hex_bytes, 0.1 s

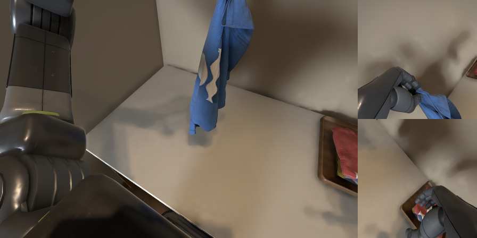R 465 381 100, 0 100 0, 21 0 98, 60, tips 15 9 124, 21 84 126, 4 85 125, -12 85 122, -28 87 109. L 92 37 363, 35 90 24, -75 43 -51, 0, tips 15 -46 121, 22 -57 126, 4 -55 124, -13 -52 122, -28 -54 109. Base. Head 32 49. Camera 1357, -2 78 62, 100 3 0

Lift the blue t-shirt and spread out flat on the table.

7F27FD77F8008008005EB8008008008008008008008008008008008008008008007FC7C6781800800800FFF800800800800800800800800800800800800800800800800800800800800
